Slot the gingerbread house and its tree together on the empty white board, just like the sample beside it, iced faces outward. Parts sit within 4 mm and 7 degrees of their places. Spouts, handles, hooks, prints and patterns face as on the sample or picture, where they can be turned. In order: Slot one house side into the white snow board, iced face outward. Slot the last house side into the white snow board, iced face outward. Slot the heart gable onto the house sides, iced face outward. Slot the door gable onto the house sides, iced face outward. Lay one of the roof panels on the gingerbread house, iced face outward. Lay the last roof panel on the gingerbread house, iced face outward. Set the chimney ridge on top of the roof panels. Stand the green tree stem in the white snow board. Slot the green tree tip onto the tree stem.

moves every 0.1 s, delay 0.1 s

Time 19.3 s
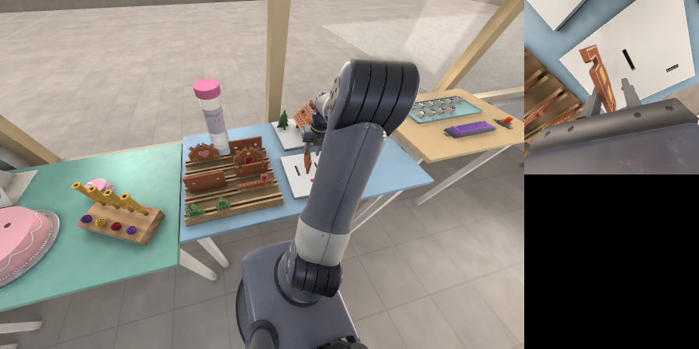C553 R550634384500600499599500488037e536530314 E486553

R465500495500520500500
R465500495500519501500
R465500494500519501500
R465499494500520500500
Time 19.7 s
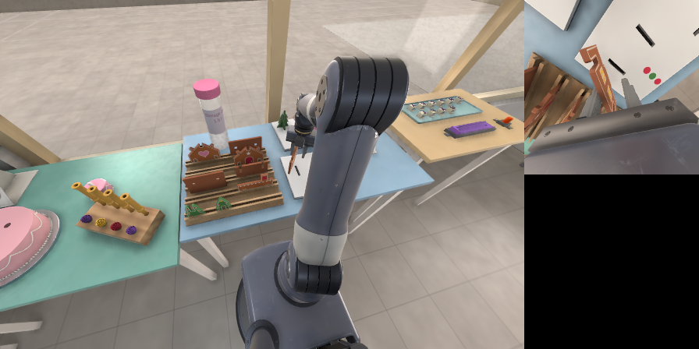C553 R534635382500600499591500460037e531529311 E486553

R466499494500520500500
R466499495500520501500
R465499495500520501500
R465500495500519500500
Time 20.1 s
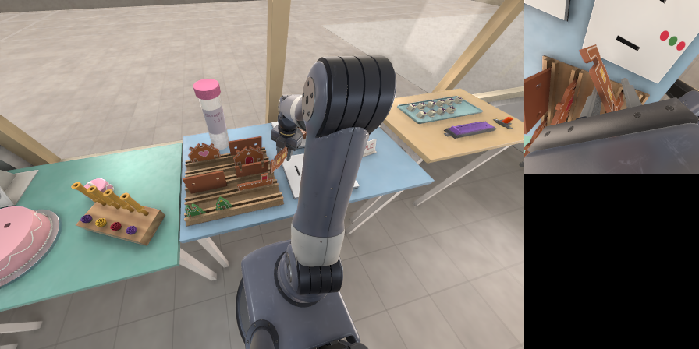C553 R519634380500600499575499434037e526528310 E486553

R466500494500519500500
R466499494500520501500
R465499495500520501500
R466499495500519500500
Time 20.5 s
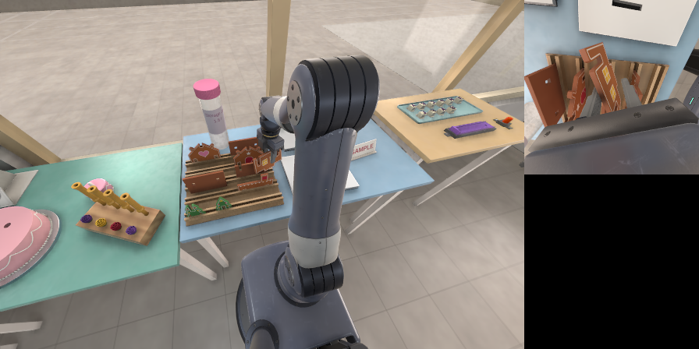C553 R504634378500600499553499415037e521529310 E486553

R467499495500519500500
R471500495500517501500
R477500496500513501500
R487499497500508501500
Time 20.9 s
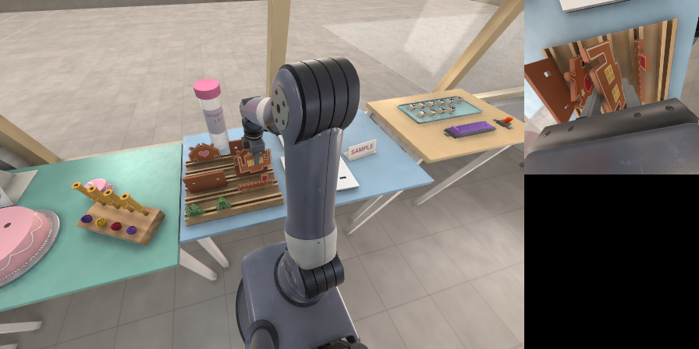C553 R491635376500600499529499404037e516529310 E486553

R495499499
R500499500500501500500
hold
hold
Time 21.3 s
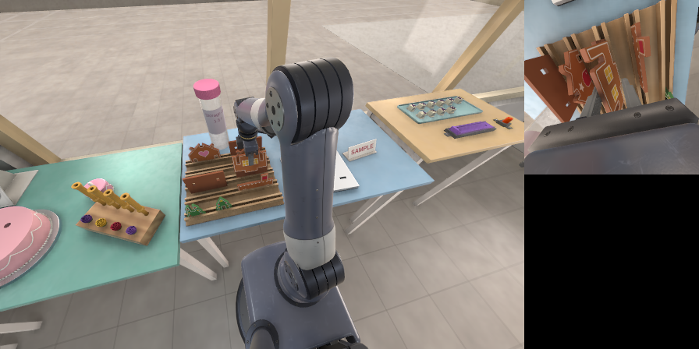C553 R488634376500600499524499403037e515530310 E486553

R501500499
hold
R501499498500500500469
R501499496
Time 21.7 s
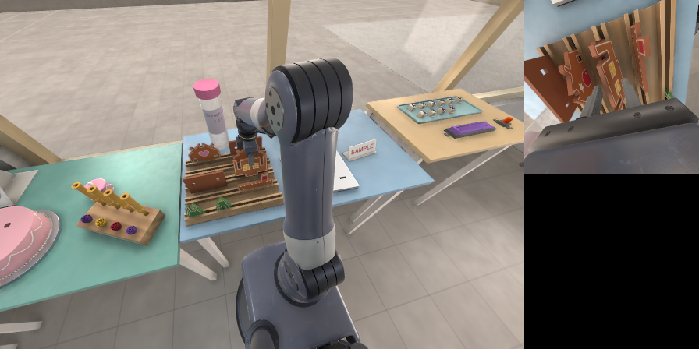C553 R488634376500600499524499403037e515530310 E486553

R502499494
R502500493
R502500493
R502500494
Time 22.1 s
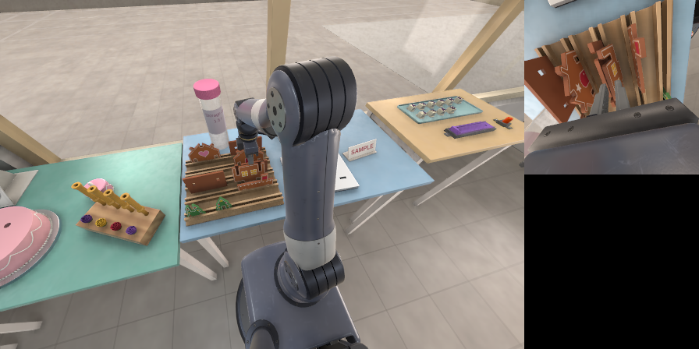C553 R489635373500600499524499403003e516529308 E486553

R502499496
hold
hold
hold
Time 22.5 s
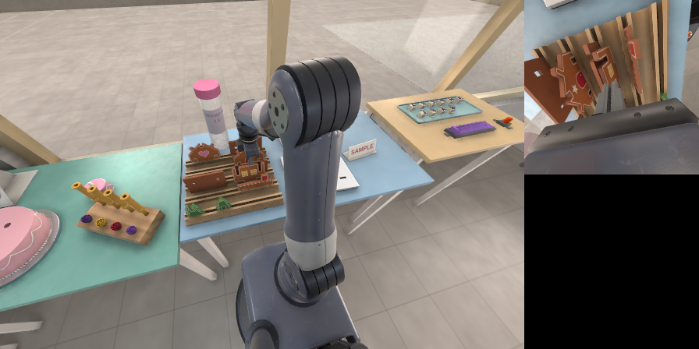C553 R489634372500600499524499403003e516528307 E486553

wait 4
R498500500499500500521
R494501499497500499500
R486502499494500498500
R480503499491500498500
R474504499489500497500
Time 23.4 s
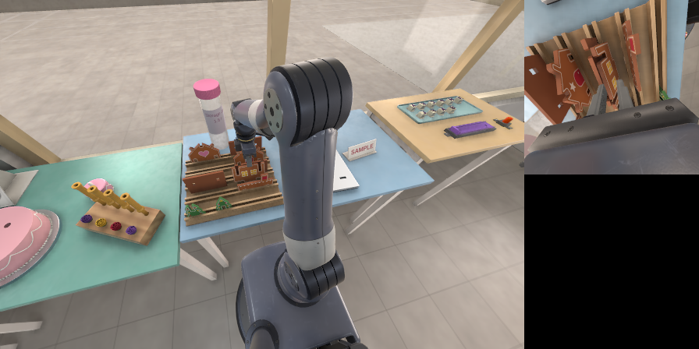C553 R484635372502600493524493403024e512531312 E486553

R471504499487499497500
R472504499487499497500
R476503499489500497500
R484501499493500498500
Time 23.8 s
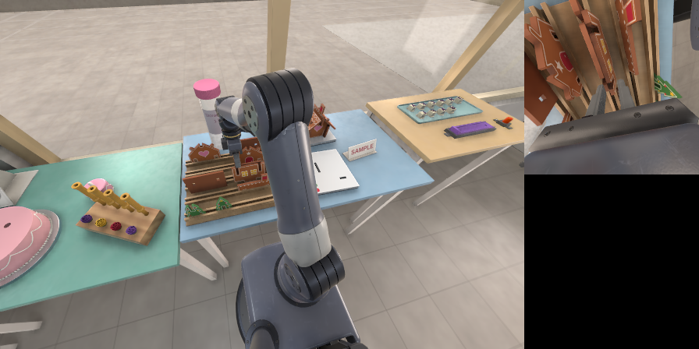C553 R471637372507596473524472407024e503540322 E486553

R492500499496500500500
R498500499
R500500499500500500500
hold
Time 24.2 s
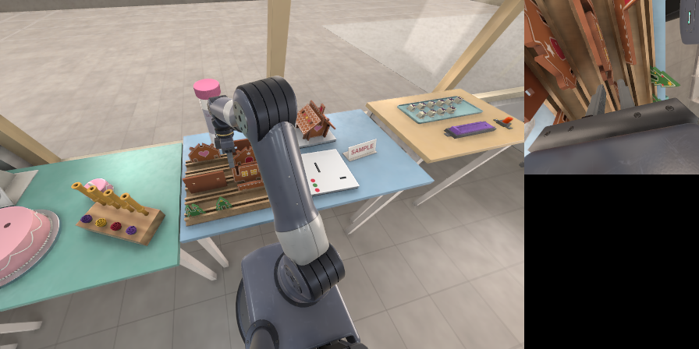C553 R469638372508595470523468408024e501542324 E486553

hold
R501499500500500500496
R501501499
R501504498
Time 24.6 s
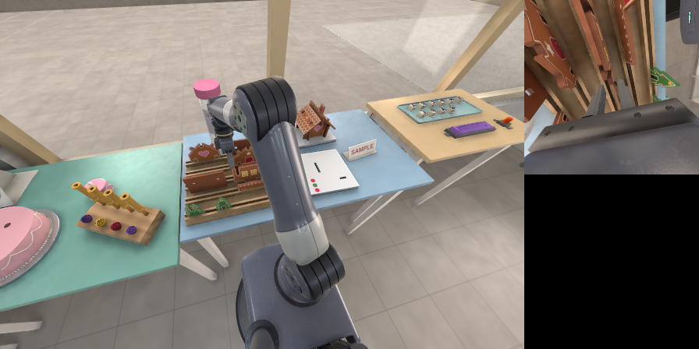C553 R469638372508595470523468408020e501542324 E486553

R501505497
R500504497501501500500
R500504498
R501504498
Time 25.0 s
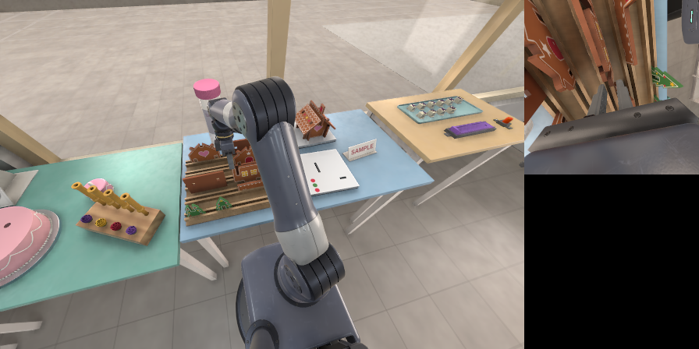C553 R469640371508595470522469408020e501542324 E486553

R501505498
R501504498
R501504498
R502504497
